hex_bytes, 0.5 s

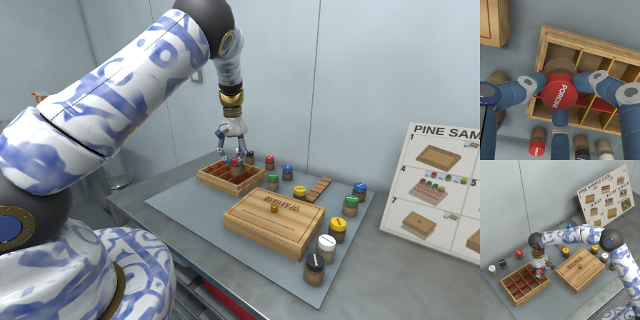R -28 300 709, 1 100 1, -56 0 83, 30, tips 0 -23 146, 20 11 146, -20 12 147. Base. Camera 1282, -2 39 92, 100 5 0

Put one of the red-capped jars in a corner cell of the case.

80A8089BC82E813803E52800800800800800800800800800800800800
